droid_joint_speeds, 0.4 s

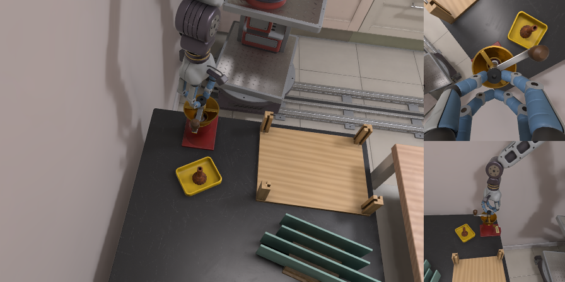R joints 9 33 105 1 42 13, 821 -79 185, 0 1 -100, 93 -37 0, 19, tips 18 -17 147, 18 18 147, -18 4 142, -18 -5 143. Torso joints 413. Base. Camera 1398 95 929, -52 -11 -85, -29 96 6

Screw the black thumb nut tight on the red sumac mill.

[-0.01, -0.03, 0.05, 0.00, -0.03, 0.97, 0.97, 0.000, 0.000, 0.000, 0.000, 0.000, 0.000, 0.000, 0.000, 0.000, 0.000, 0.000, 0.000, 0.000, 0.000, 0.000, 0.000]
